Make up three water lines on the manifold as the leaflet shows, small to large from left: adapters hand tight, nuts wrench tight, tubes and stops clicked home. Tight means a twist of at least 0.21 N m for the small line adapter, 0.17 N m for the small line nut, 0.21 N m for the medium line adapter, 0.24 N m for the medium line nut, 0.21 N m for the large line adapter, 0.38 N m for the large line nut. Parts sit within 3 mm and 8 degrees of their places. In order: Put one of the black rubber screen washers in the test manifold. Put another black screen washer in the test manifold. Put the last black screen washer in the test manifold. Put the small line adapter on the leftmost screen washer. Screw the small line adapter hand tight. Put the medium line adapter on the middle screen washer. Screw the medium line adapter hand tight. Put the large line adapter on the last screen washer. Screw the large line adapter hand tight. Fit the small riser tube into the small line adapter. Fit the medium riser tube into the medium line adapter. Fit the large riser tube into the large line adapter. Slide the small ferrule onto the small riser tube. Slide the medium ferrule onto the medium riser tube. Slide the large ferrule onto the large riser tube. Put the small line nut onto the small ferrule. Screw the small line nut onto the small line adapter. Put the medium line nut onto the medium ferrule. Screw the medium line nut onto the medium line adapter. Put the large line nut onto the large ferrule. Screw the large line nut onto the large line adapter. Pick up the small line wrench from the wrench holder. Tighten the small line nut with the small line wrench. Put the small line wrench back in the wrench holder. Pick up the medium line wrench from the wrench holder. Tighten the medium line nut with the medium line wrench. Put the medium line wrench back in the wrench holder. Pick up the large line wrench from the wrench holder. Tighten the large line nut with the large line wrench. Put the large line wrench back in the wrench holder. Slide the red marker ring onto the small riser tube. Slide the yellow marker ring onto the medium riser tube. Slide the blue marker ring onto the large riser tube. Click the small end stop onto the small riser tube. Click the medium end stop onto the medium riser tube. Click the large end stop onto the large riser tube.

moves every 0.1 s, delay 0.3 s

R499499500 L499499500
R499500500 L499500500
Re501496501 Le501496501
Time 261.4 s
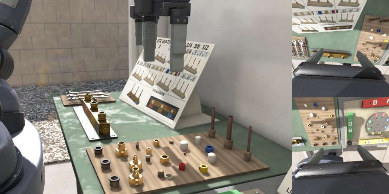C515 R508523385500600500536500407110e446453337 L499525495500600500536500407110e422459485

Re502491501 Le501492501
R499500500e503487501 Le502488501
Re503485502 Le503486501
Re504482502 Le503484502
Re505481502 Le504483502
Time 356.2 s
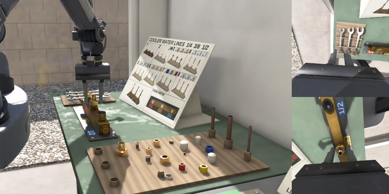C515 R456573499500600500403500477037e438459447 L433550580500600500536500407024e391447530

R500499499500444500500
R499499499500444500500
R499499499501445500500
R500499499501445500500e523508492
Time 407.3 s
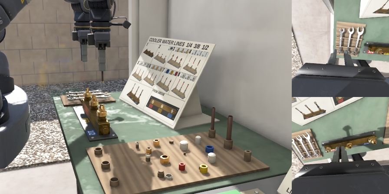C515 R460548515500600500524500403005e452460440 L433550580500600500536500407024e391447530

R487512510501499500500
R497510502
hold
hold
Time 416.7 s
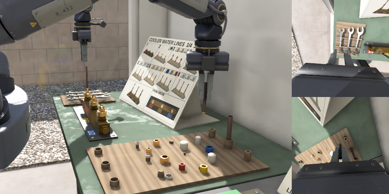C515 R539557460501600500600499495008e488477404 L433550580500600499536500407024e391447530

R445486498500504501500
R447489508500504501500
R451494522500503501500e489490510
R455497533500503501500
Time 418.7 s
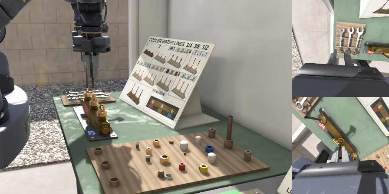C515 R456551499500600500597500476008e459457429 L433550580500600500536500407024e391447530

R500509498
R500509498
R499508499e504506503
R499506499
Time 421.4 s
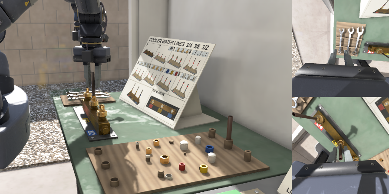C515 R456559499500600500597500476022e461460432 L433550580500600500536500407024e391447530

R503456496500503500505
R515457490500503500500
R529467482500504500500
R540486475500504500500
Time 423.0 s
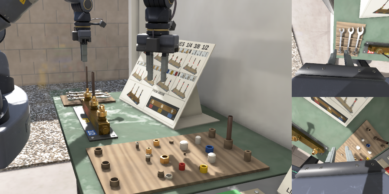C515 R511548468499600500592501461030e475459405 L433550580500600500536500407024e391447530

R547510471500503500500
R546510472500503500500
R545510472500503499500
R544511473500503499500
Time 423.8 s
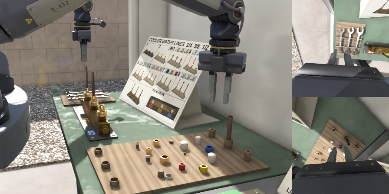C515 R551557445499600500588500453024e489478400 L433549580500600500536500407024e391447530

hold
hold
hold
R499503500
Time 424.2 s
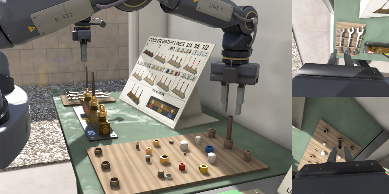C515 R556563442500600500588500452024e492485401 L433550580500600500536500407024e391447530

R499508500
R499515499
R499520499
R499522500
R498522500
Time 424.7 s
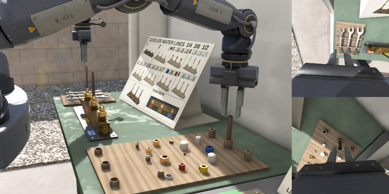C515 R556565442500600500588500452024e492486401 L433550580500600500536500407024e391447530

R499516500
R499511499
hold
R499501499
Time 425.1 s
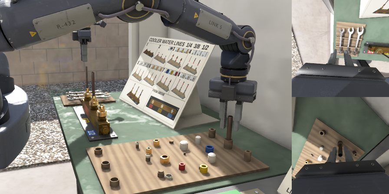C515 R556575443500600499588500452024e494490402 L433550580500600500536500407024e391447530

hold
R499499499500500500483
hold
hold
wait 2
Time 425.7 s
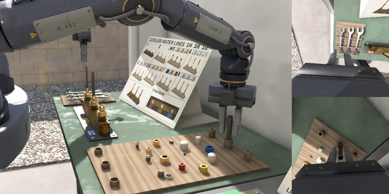C515 R556577443500600499588500452024e494492402 L433550580500600500536500407024e391447530

hold
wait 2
R499491500
R499480500
R499464500e497487496
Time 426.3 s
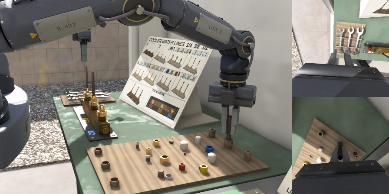C515 R556577443500600499588500452011e494492402 L433550580500600500536500407024e391447530

R495454501e494480495
R483453503
R469460509
R457474513
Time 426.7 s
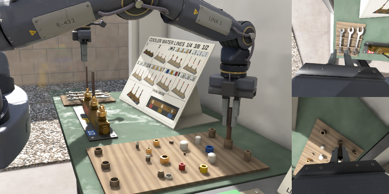C515 R556569443500600500588500452011e493488401 L433549580500600500536500407024e391447530

R450488515
R448495516
R447496517501500501500
R446496517
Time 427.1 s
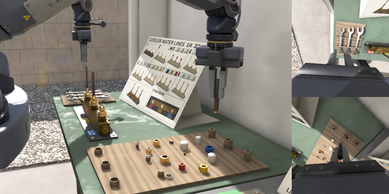C515 R544552447501600499588499452011e486472398 L432549580500600500536500407024e391447530

R446495516
R445495517
R447496517
R447496517
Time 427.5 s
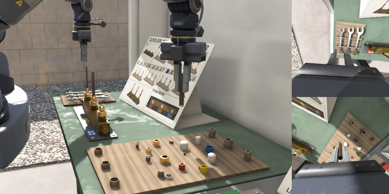C515 R522551454500600500587500452011e478460396 L433550580500600500536500407024e391447530

R445495517
R446495516
R448496516e487492510
R447497516e488493512
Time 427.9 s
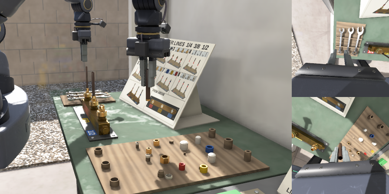C515 R499549461500600500587500452011e471452398 L433550580500600500536500407024e391447530

R451499515e488494514
R468506510e494499513
R485513503
R495510500
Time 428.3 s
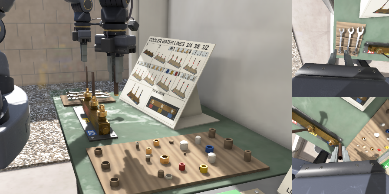C515 R476548468500600500587500452011e464448403 L433550580500600500536500407024e391447530

hold
hold
hold
R500502499
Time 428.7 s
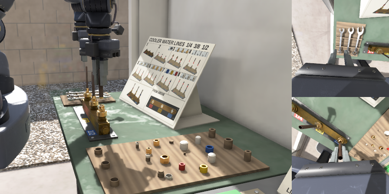C515 R467551471500600500587500452011e462448407 L433550580500600500536500407024e391447530

R500506498
R500508498
R500509498
R500508499
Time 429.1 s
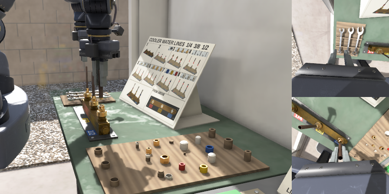C515 R467552471500600500588500452011e462448407 L433550580500600500536500407024e391447530

R499507499
R499506499
R499506498
R499507499
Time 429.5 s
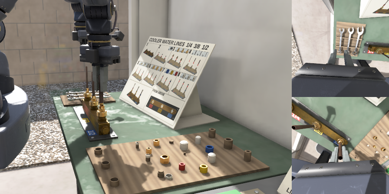C515 R467556471500600500588500452011e463449409 L433550580500600500536500407024e391447530

R499506499
hold
hold
R499500499
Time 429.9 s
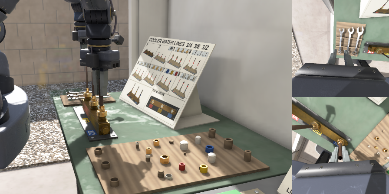C515 R467559471500600500587500452011e464450410 L433550580500600500536500407024e391447530

R499499499
R499498499
hold
hold
R499500499
R499501499500500500514
R499501499500500500513
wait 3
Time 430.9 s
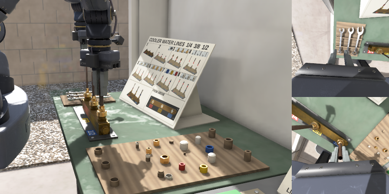C515 R467559471500600500587500452011e464450411 L433549580500600500536500407024e391447530

hold
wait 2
R500491498
R500480498500501500500
R500464498500502500500
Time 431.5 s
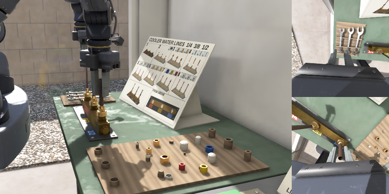C515 R467559471500600500587500452024e464450411 L433550580500600500536500407024e391447530

R502455496500502500500
R511461486500503500500
R521480475500504500500
R527507470500504500500
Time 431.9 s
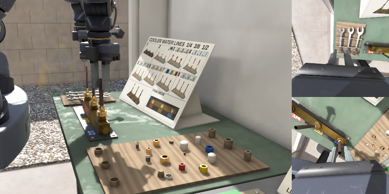C515 R467551471500600500587500450024e462447407 L433550580500600500536500407024e391447530

R527529469500503500500
R525540470500503500500
R524542470500503500500
R524542471500502500500
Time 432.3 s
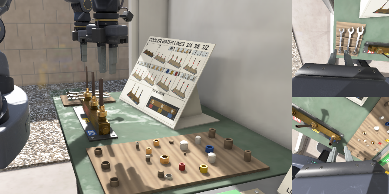C515 R475542462500600500584500446024e460444397 L433549580500600500536500407024e391447530

R524542472500502500500e523519497
R523543472500502500500e524522497
R520540475500502499500e521521499
R513532484e516517503
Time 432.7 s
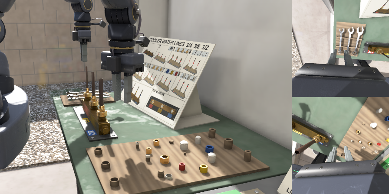C515 R486560451500600500582500443024e468449395 L433550580500600500536500407024e391447530

R506522493e511512506
R501512497
hold
R499499499
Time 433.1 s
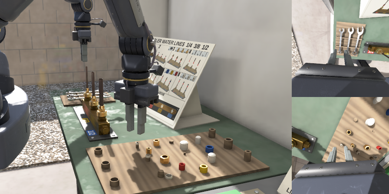C515 R495577441500600500581500441024e476458395 L433549580500600500536500407024e391447530

hold
R500500499
R500503499
R499507499
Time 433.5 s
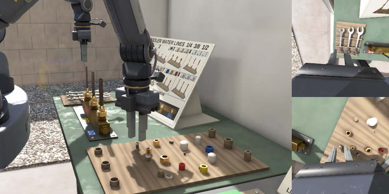C515 R495580440500600500581500441024e478459396 L433550580500600500536500407024e391447531

R499508499
R500508500
R500505500
hold
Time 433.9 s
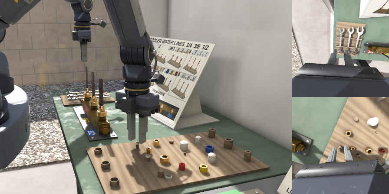C515 R495583440500600500581500441024e478460397 L433550580500600500536500407024e391447531

hold
R499499499500500500482
hold
hold
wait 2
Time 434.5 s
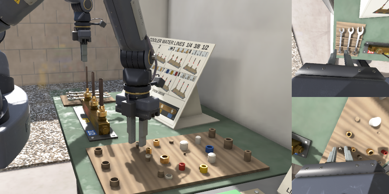C515 R495584441500600499581500441024e479462398 L433550580500600500536500407024e391447531

hold
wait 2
R500491500
R502481502
R509469510
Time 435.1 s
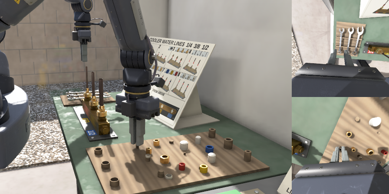C515 R495584441500600499581500441008e479462398 L433550580500600500536500407024e391447531

R515461519
R516457526
R512458530
R501464536
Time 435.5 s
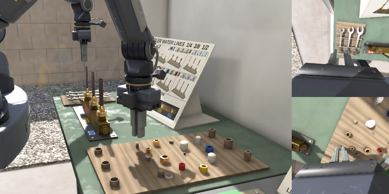C515 R497577443500600499581500441008e477459396 L433550580500600500536500407024e391447531

R488470541
R475479543
R469485542
R465488542
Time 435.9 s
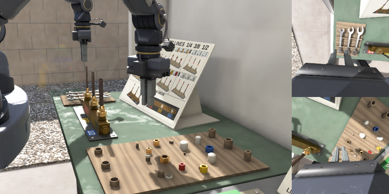C515 R502559456500600500581500441008e474455398 L433550580500600500536500407024e391447531

R465489541
R465488541e491504527
R464488542
R466488540
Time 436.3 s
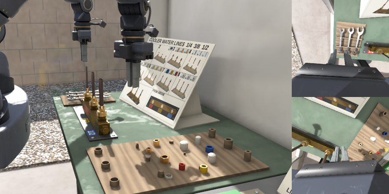C515 R489552475500600499581500441008e469454410 L433550580500600500536500407024e391447530

R465488542
R464488542
R465489541
R464488542501500500500
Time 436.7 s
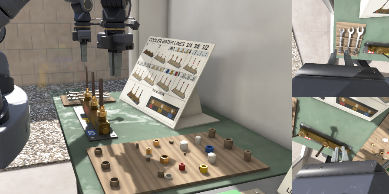C515 R474547493500600499581499441008e464456422 L433550580500600500536500407024e391447530

R465489541
R465489540
R468492537
R478502525
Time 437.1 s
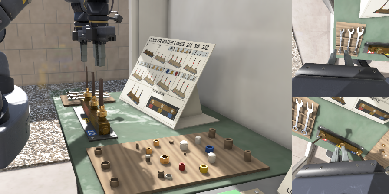C515 R459542511500600499580500441008e455459437 L433550580500600500536500407024e391447530

R490510512
R497509503
hold
hold
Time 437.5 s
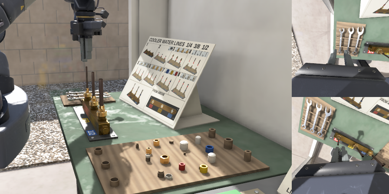C515 R446540526500600499580500441008e446466449 L432550581500600500536500407024e391447530

hold
R500504499
R500508499
R499509498
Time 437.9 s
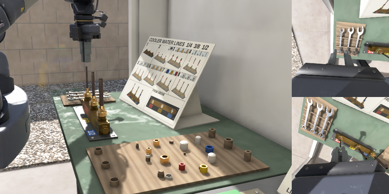C515 R446543527500600500580500441008e445468450 L433550580500600500536500407024e391447530

R499509498
R499511498
R500515499
R500524499
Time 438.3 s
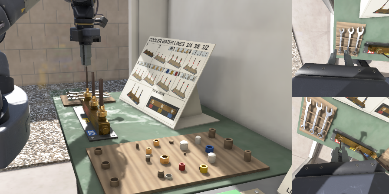C515 R446546527500600500580500441008e446468451 L433550580500600500536500407024e391447530

R499532499
R499533498
R500529498e506515506
R500518499
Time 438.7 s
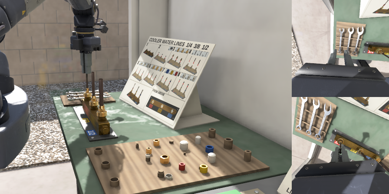C515 R446555527500600500580500441008e446471452 L433550580500600500536500407024e391447530

R499510499
R499504499
hold
hold
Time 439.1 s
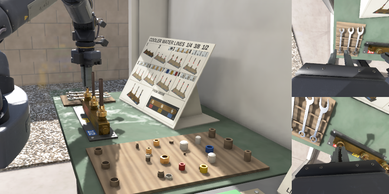C515 R446566527500600500580500441008e448476455 L433550580500600500536500407024e391447530

R500500499500500500513
hold
hold
hold
hold
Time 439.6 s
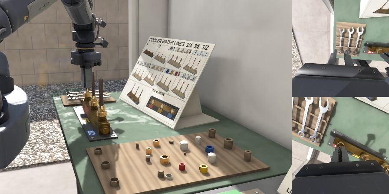C515 R446566527500600500580500441008e448477455 L433550580500600500536500407024e391447530

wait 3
R499490498
R499479498500501500500
R499463499
R500452499500501500500
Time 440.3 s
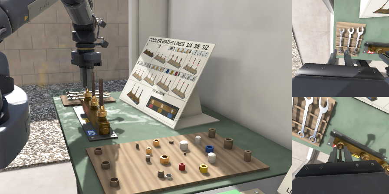C515 R446566527500600500580500441021e448477455 L433550580500600500536500407024e391447530

R502445496500502500500
R505446491500502500504
R514455480500502500500
R524466469500502500500
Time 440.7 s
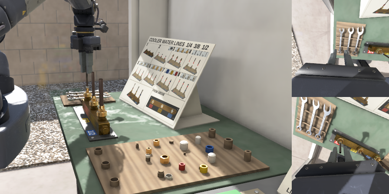C515 R446550527500600500579500439021e447471452 L433550580500600500536500407024e391447530

R531486460500502500500
R533503458500502500500
R534513457499502500500e524491468
R533516457499502500500
